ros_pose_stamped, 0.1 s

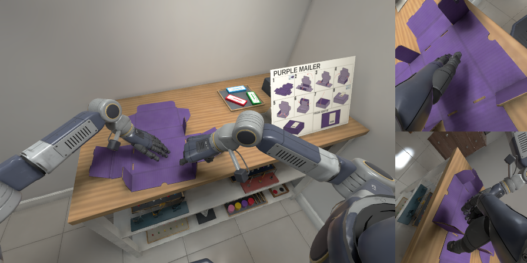R 429 -84 87, 34 0 -94, 8 100 3, 50, tips 15 3 125, 15 92 126, 6 43 74, -10 40 66, -21 39 59. L 536 114 22, -1 32 -95, -4 95 32, 31, tips 55 -104 74, 26 -143 97, 5 -157 98, -18 -145 97, -40 -122 86. Base. Head -13 46. Camera 110 -18 572, 67 -15 -72, -22 -98 0
right_pose: {position: {x: 0.4291, y: -0.0835, z: 0.0871}, orientation: {x: 0.044, y: 0.984, z: 0.008, w: 0.173}}
right_gripper: {position: 0.0498}
right_thumb: {thumb_x: 0.0152, thumb_y: 0.0029, thumb_z: 0.1249}
right_index: {index_x: 0.0150, index_y: 0.0920, index_z: 0.1261}
right_middle: {middle_x: 0.0062, middle_y: 0.0435, middle_z: 0.0737}
right_ring: {ring_x: -0.0104, ring_y: 0.0401, ring_z: 0.0658}
right_little: {little_x: -0.0210, little_y: 0.0389, little_z: 0.0594}
left_pose: {position: {x: 0.5363, y: 0.1137, z: 0.0223}, orientation: {x: 0.018, y: -0.986, z: -0.163, w: 0.000}}
left_gripper: {position: 0.0312}
left_thumb: {thumb_x: 0.0553, thumb_y: -0.1038, thumb_z: 0.0742}
left_index: {index_x: 0.0265, index_y: -0.1433, index_z: 0.0968}
left_middle: {middle_x: 0.0048, middle_y: -0.1566, middle_z: 0.0976}
left_ring: {ring_x: -0.0178, ring_y: -0.1447, ring_z: 0.0974}
left_little: {little_x: -0.0404, little_y: -0.1224, little_z: 0.0856}
base: {forward: 0.0000, left: 0.0000, turn_left: 0.000}
head: {pan: -0.224, tilt: 0.805}

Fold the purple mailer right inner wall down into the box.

right_pose: {position: {x: 0.4300, y: -0.0833, z: 0.0818}, orientation: {x: 0.044, y: 0.984, z: 0.008, w: 0.173}}
right_gripper: {position: 0.0473}
right_thumb: {thumb_x: 0.0150, thumb_y: 0.0048, thumb_z: 0.1243}
right_index: {index_x: 0.0150, index_y: 0.0883, index_z: 0.1257}
right_middle: {middle_x: 0.0062, middle_y: 0.0435, middle_z: 0.0740}
right_ring: {ring_x: -0.0107, ring_y: 0.0402, ring_z: 0.0660}
right_little: {little_x: -0.0214, little_y: 0.0390, little_z: 0.0596}
left_pose: {position: {x: 0.5356, y: 0.1176, z: 0.0084}, orientation: {x: 0.017, y: -0.985, z: -0.174, w: 0.003}}
left_gripper: {position: 0.0295}
left_thumb: {thumb_x: 0.0560, thumb_y: -0.1041, thumb_z: 0.0745}
left_index: {index_x: 0.0264, index_y: -0.1434, index_z: 0.0967}
left_middle: {middle_x: 0.0045, middle_y: -0.1532, middle_z: 0.1019}
left_ring: {ring_x: -0.0178, ring_y: -0.1449, ring_z: 0.0971}
left_little: {little_x: -0.0404, little_y: -0.1225, little_z: 0.0854}
base: {forward: 0.0000, left: -0.0002, turn_left: 0.000}
